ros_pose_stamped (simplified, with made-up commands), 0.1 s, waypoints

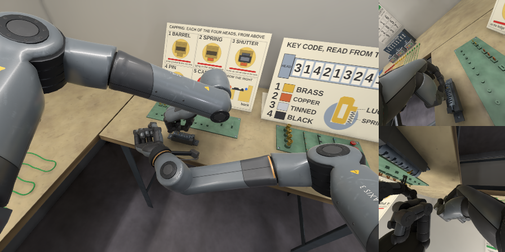R 529 190 918, 81 37 46, 16 61 -78, 0, tips 38 63 102, 25 42 64, 6 40 65, -13 37 59. L 540 86 873, 0 1 -100, -4 -100 -1, 0, tips 17 -39 108, 24 -50 109, 6 -44 66, -13 -42 59. Base. Head 6 46. Camera 130 8 1322, 69 7 -72, 10 -99 0
right_pose: {position: {x: 0.5290, y: 0.1904, z: 0.9177}, orientation: {x: -0.354, y: 0.384, z: -0.265, w: 0.811}}
right_gripper: {position: 0.0000}
right_thumb: {thumb_x: 0.0377, thumb_y: 0.0632, thumb_z: 0.1023}
right_index: {index_x: 0.0248, index_y: 0.0424, index_z: 0.0644}
right_middle: {middle_x: 0.0056, middle_y: 0.0403, middle_z: 0.0645}
right_ring: {ring_x: -0.0130, ring_y: 0.0373, ring_z: 0.0593}
left_pose: {position: {x: 0.5401, y: 0.0863, z: 0.8727}, orientation: {x: -1.000, y: 0.022, z: -0.001, w: 0.003}}
left_gripper: {position: 0.0000}
left_thumb: {thumb_x: 0.0172, thumb_y: -0.0389, thumb_z: 0.1080}
left_index: {index_x: 0.0242, index_y: -0.0503, index_z: 0.1094}
left_middle: {middle_x: 0.0056, middle_y: -0.0441, middle_z: 0.0660}
left_ring: {ring_x: -0.0134, ring_y: -0.0415, ring_z: 0.0590}
base: {forward: 0.0000, left: 0.0000, turn_left: 0.000}
head: {pan: 0.100, tilt: 0.804}

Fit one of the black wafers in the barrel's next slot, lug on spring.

right_pose: {position: {x: 0.5290, y: 0.1907, z: 0.9177}, orientation: {x: -0.360, y: 0.387, z: -0.262, w: 0.808}}
right_gripper: {position: 0.0007}
right_thumb: {thumb_x: 0.0370, thumb_y: 0.0644, thumb_z: 0.1017}
right_index: {index_x: 0.0248, index_y: 0.0420, index_z: 0.0638}
right_middle: {middle_x: 0.0056, middle_y: 0.0404, middle_z: 0.0649}
right_ring: {ring_x: -0.0127, ring_y: 0.0372, ring_z: 0.0598}
left_pose: {position: {x: 0.5397, y: 0.0864, z: 0.8639}, orientation: {x: -1.000, y: 0.024, z: -0.001, w: 0.001}}
left_thumb: {thumb_x: 0.0183, thumb_y: -0.0429, thumb_z: 0.1061}
left_index: {index_x: 0.0243, index_y: -0.0456, index_z: 0.1066}
left_middle: {middle_x: 0.0056, middle_y: -0.0441, middle_z: 0.0659}
left_ring: {ring_x: -0.0132, ring_y: -0.0408, ring_z: 0.0597}
base: {forward: -0.0003, left: 0.0000, turn_left: 0.000}
head: {pan: 0.104, tilt: 0.808}
